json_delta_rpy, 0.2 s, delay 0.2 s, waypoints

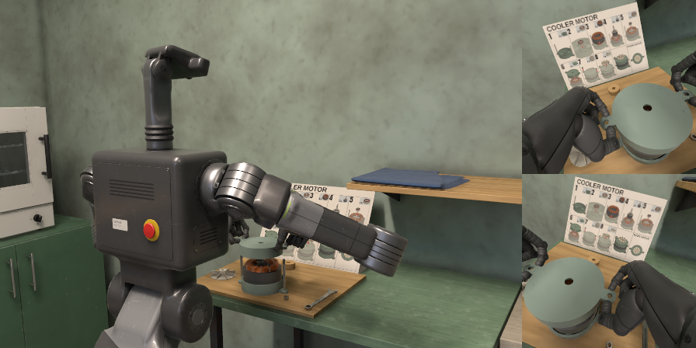R 405 -75 147, 6 44 -89, 100 -2 5, 10, tips 17 29 107, 18 63 108, 6 45 63, -10 43 56, -22 42 51. L 404 75 146, 5 -44 -90, -100 -3 -4, 8, tips 18 -30 107, 18 -62 108, 7 -45 63, -10 -43 56, -22 -42 51. Base. Camera -832 -853 595, 82 56 -15, 56 -83 -2

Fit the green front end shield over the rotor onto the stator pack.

{"right": {"position": {"x": -0.6, "y": -2.6, "z": -6.4}, "rotation": {"roll": -0.4, "pitch": 0.0, "yaw": -0.1}, "grip": 0.00, "thumb": {"thumb_x": 0.6, "thumb_y": 7.5, "thumb_z": -4.0}, "index": {"index_x": 1.8, "index_y": -9.2, "index_z": -4.5}, "middle": {"middle_x": 0.0, "middle_y": -0.7, "middle_z": 0.7}, "ring": {"ring_x": -0.1, "ring_y": 0.2, "ring_z": -0.4}, "little": {"little_x": 0.6, "little_y": -0.8, "little_z": 0.8}}, "left": {"position": {"x": 0.2, "y": -1.3, "z": -5.5}, "rotation": {"roll": 0.1, "pitch": -0.4, "yaw": 0.0}, "grip": 0.00, "thumb": {"thumb_x": 0.3, "thumb_y": -5.9, "thumb_z": -2.9}, "index": {"index_x": 1.4, "index_y": 9.9, "index_z": -5.9}, "middle": {"middle_x": 0.0, "middle_y": 0.0, "middle_z": -0.1}, "ring": {"ring_x": -0.2, "ring_y": 0.0, "ring_z": -0.1}, "little": {"little_x": 0.6, "little_y": 1.0, "little_z": 1.1}}, "base": {"forward": 0.0, "left": 0.1, "turn_left": 0.0}}
